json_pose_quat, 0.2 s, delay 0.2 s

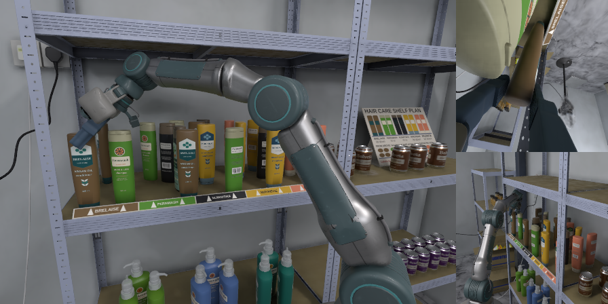R 432 593 1211, 0 69 -73, -100 1 1, 42. Base. Camera -295 408 1333, 93 -28 -22, -29 -96 1
{"arm": {"position": [0.432, 0.593, 1.211], "rotation": [0.259, -0.652, 0.662, 0.263], "gripper": 0.042}, "base": [0.000, 0.000, 0.000]}

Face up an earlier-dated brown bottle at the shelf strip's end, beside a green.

{"arm": {"position": [0.432, 0.593, 1.210], "rotation": [0.257, -0.652, 0.662, 0.265], "gripper": 0.054}}
